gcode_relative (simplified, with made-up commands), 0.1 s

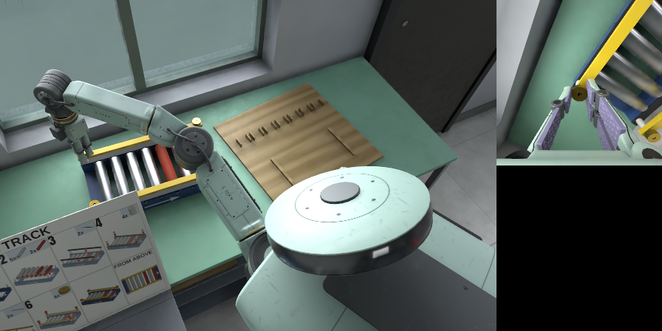R 878 44 104, 0 0 -100, -100 -7 0, 24. Base. Camera 91 360 1083, 32 -49 -81, -79 -61 5

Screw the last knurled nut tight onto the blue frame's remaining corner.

G91 G1 X0.0 Y0.0 Z0.0 A0.0 B0.1 C-11.4 S14.1
